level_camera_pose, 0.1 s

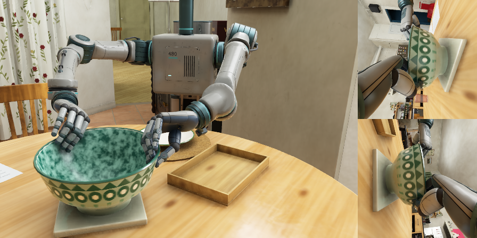R -260 290 674, -17 62 -76, 80 -37 -48, 0, tips 17 42 119, 20 56 121, 5 59 122, -12 62 119, -28 60 108. L -53 293 614, -26 62 -74, 94 35 -4, 0, tips 16 -40 120, 21 -54 120, 5 -53 123, -13 -53 119, -27 -55 107. Camera 1146, 0 31 95, 100 0 0
R435572418483562424580463452000t500500500i500500500m500500500r500500500l500500500 L487573403474562426594535496000t500500500i500500500m500500500r500500500l500500500

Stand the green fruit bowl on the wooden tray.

R439567421483562423579462452000t505531480i500485494m500491495r501494498l500501500 L491567406474561426593535496000t506464477i499514494m500516491r501507497
